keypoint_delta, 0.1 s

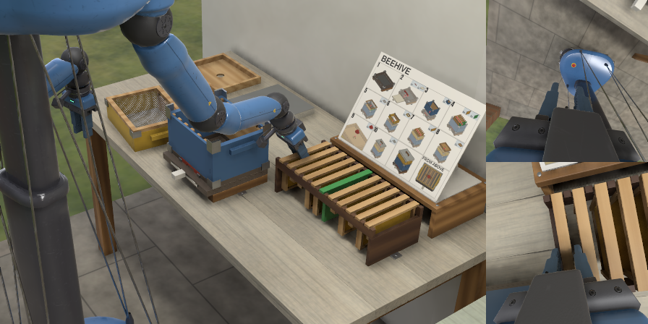R 186 1255 1986, 38 89 26, 56 0 -83, 28. L -454 1144 1926, 0 100 1, 77 1 -64, 32. Base. Camera 1381, 0 54 84, 100 -1 0

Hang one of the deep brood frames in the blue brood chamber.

R500500500516501477484501523 L500500500 B500500500
